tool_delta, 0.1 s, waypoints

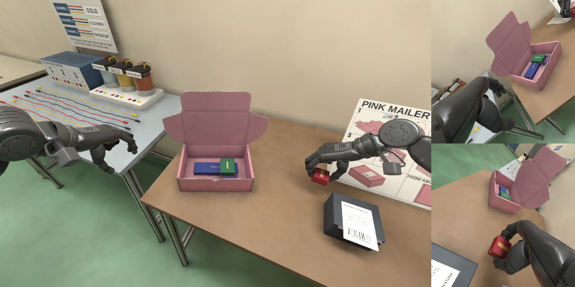R 337 475 364, 0 100 0, -89 0 45, 39, tips 15 19 124, 24 74 126, 7 74 125, -10 41 57, -22 41 52. L -257 371 338, 7 99 12, -50 14 -86, 59, tips 15 -10 125, 24 -84 126, 6 -83 125, -10 -40 66, -21 -39 60. Base. Head 0 42. Camera 574, 0 68 73, 100 0 0

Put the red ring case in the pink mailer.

R529616473500500484486t502521495i499489498m500489497r499501499l500501499 L500500500499501500501t500500500i500500500m500500500r500500500l500501500 B500500500 E504498
